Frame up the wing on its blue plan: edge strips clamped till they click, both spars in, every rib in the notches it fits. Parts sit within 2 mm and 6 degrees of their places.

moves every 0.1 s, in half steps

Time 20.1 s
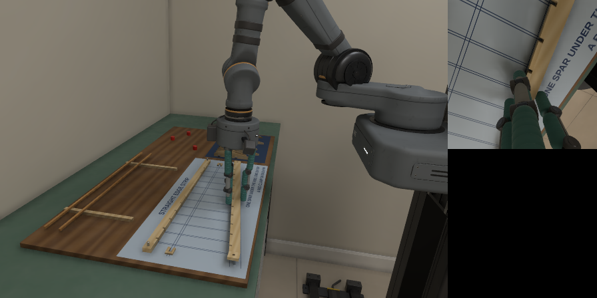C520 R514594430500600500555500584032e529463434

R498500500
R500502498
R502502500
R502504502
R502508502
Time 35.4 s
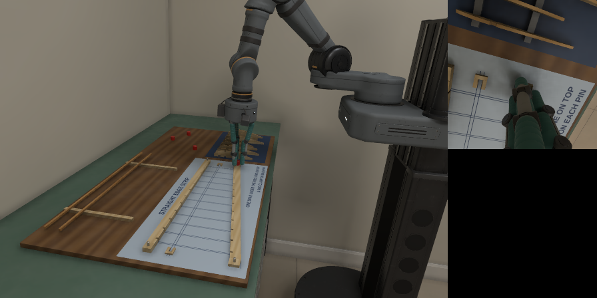C520 R520595492499600501567500574014e539466497

R500522500
hold
hold
R500510502
R500502500500500498510
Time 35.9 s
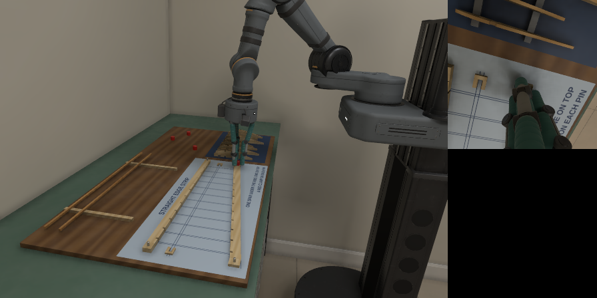C520 R520596492499600501567500575014e539466497

R500500500500500498508
hold
hold
R500496502
R500490502
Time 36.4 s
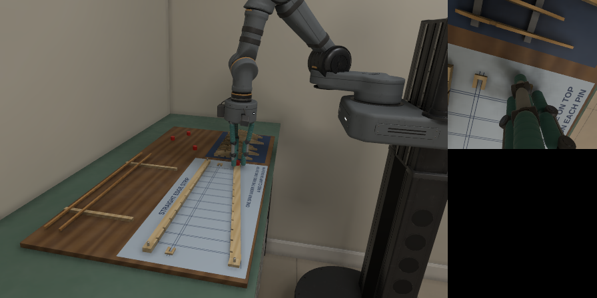C520 R520595492500600501566499575022e540466497

R500480502500500500516
R493462513
R482450527
R466464554
R453486578500500502500
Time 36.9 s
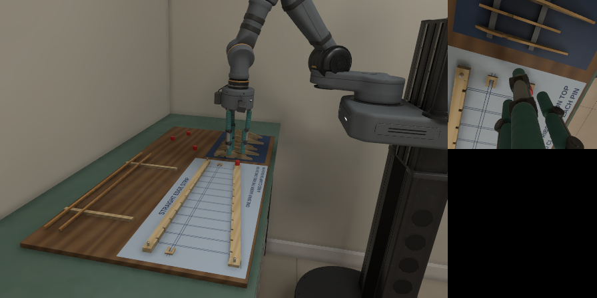C520 R516586498500600501566499575038e544461503

R445498591
R444500593
R445500591
R445500591
R444502593
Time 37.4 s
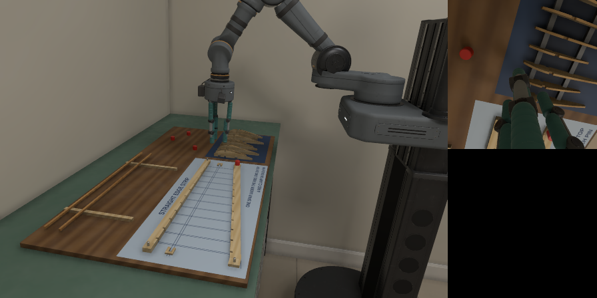C520 R501586523500600500566500575038e539467520

R445502591502500502500
R444500593
R444498593501500504500
R445500591
R445500591
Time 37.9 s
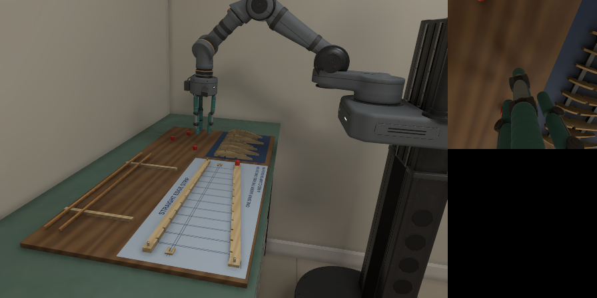C520 R487586548499600500567501575038e534478534

R443500590
R443500588
R450506575
R459512561501500504500
R470518545
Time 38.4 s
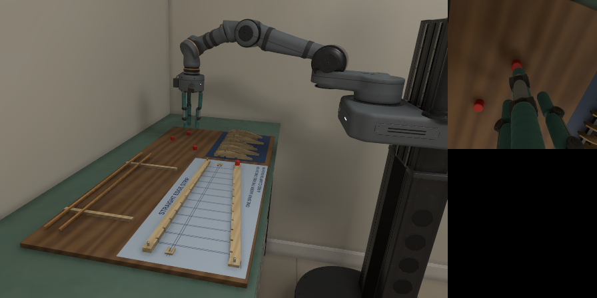C520 R475588570498600500567501575038e527500545

R481524525
R490522510
R493512503
hold
hold
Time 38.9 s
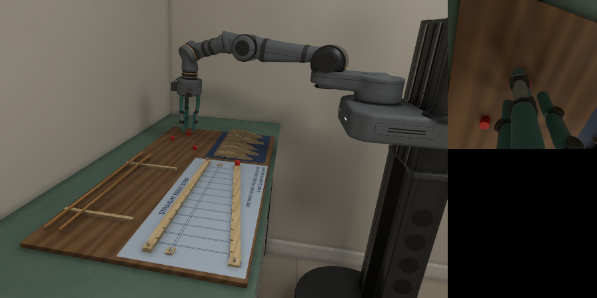C520 R472592573497600501567501575038e526510546

hold
hold
R504510503
R507520504
R504524503500500498500
R500522500
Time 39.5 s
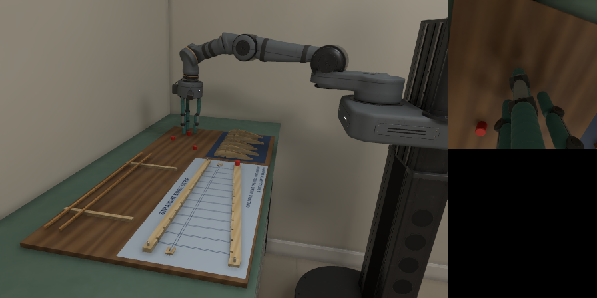C520 R473595574498600501567501575038e526511547

R500516498500500500500
hold
hold
R498500500500500500470
hold
